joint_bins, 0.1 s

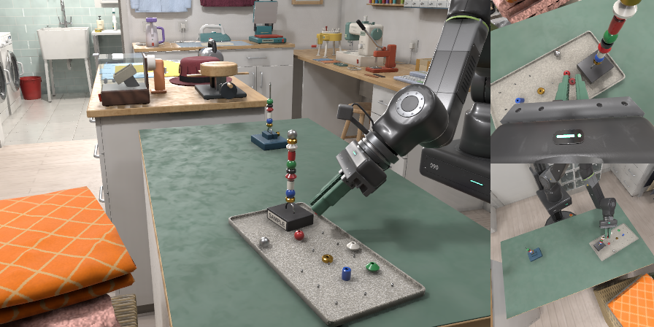R joints -23 52 93 -83 32 -56, 682 129 66, 60 -31 -73, -46 -89 0, 12. Torso joints 434. Base. Camera 1128 736 407, -42 -84 -34, -89 45 0

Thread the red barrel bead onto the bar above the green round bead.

132 121 137 127 130 132 0 128 128 128 128
